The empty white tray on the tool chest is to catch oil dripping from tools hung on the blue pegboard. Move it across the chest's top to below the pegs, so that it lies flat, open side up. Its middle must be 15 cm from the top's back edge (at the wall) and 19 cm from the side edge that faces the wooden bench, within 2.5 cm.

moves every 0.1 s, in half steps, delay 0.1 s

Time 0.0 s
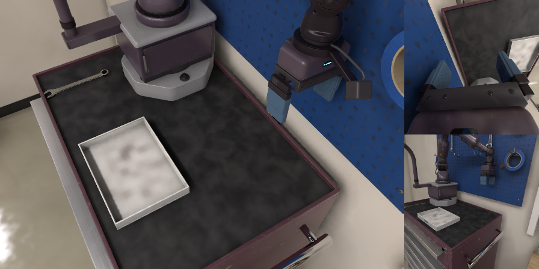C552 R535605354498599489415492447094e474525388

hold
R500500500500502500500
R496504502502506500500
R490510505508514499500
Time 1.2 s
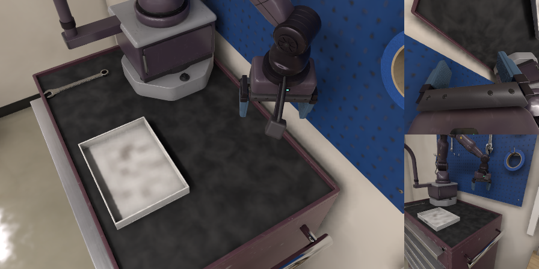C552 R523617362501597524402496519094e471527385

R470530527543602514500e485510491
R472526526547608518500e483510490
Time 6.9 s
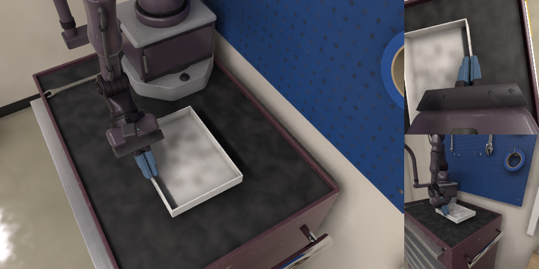C552 R474648347535571439414500450003e466538376

R587512514
R573516512
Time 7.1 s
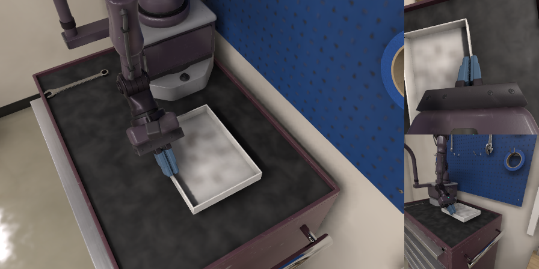C552 R484649348536571439414500450003e473540375

R555516509
R534516505
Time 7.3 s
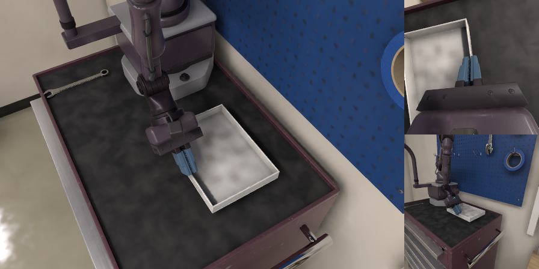C552 R491651349536571439414500450003e478541374

R518514502
R508508501
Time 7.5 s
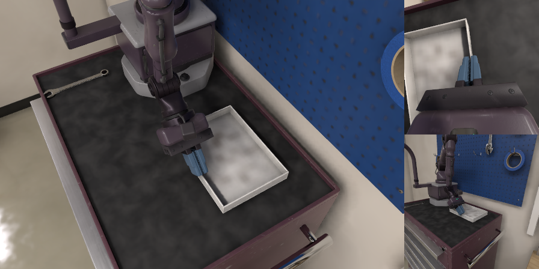C552 R494652350536571439414500449003e480543373

hold
hold
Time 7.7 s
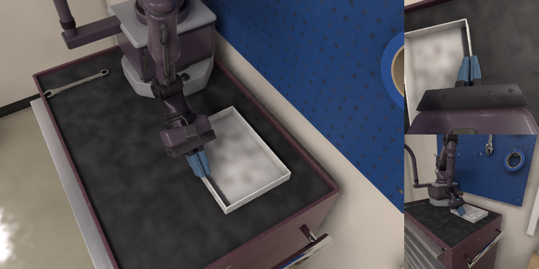C552 R495653350536571439414500449003e480543373

hold
R498502500500500502529
hold
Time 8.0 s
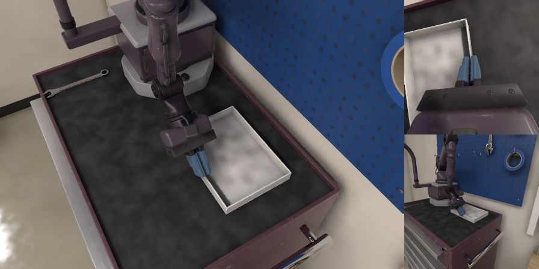C552 R495653350536571439414500449003e480543373

hold
hold
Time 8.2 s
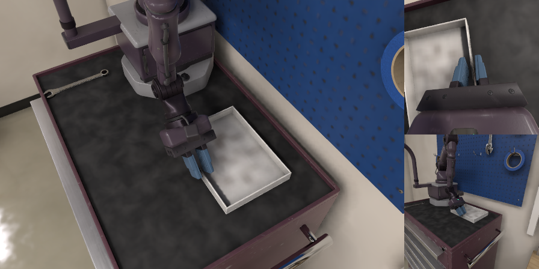C552 R494653350535571439414500449032e480543373

R500482500500500500506
R498454500
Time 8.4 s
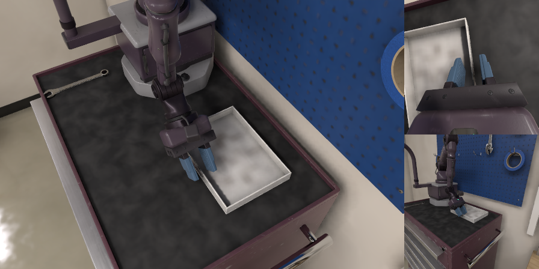C552 R494653350535571439414500449038e480542374

R492426501500500500532
R484406505
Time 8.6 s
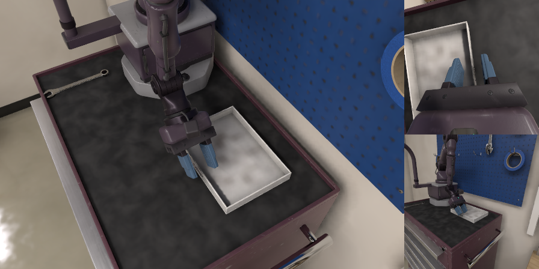C552 R494646350535571439414500449047e479534379

R475402506500500500536
R469414507
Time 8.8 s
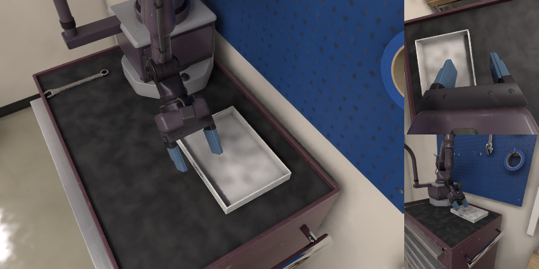C552 R492636351535571439414500449079e476524389

R473440508
R486474503
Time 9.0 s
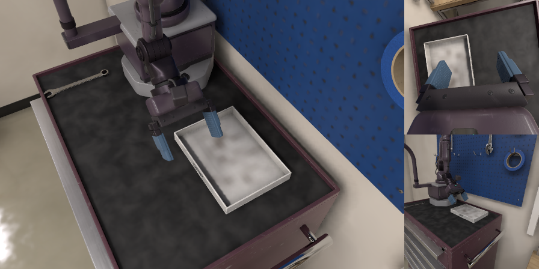C552 R488627351535571439414500449094e473518396

R498496500
hold
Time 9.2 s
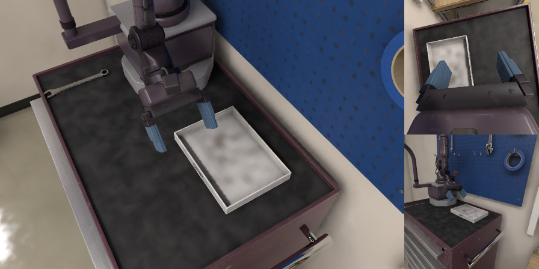C552 R487625352535571440414500449094e472517397

hold
R500500500
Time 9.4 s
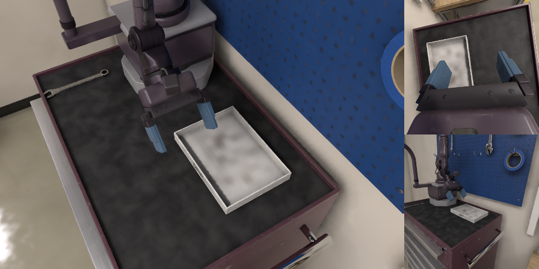C552 R488626352535571439414500449094e472517397

hold
hold
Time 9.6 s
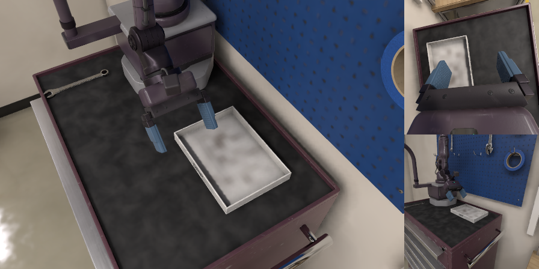C552 R488626352535571439414500449094e472517397

hold
hold
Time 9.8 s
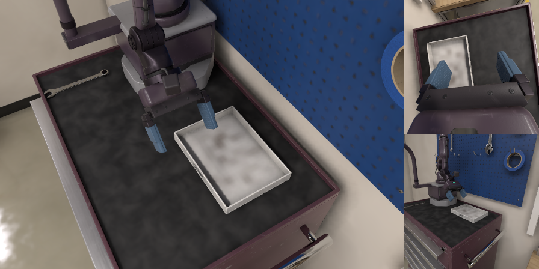C552 R487626352535571439414500449094e472517397

hold
hold
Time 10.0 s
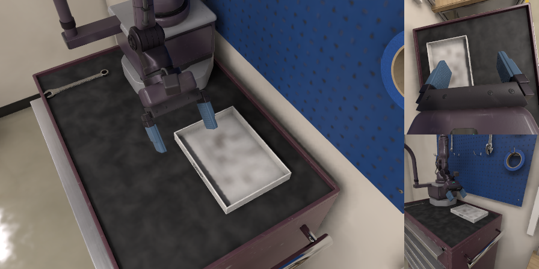C552 R487626352535571439414500449094e472517397

done
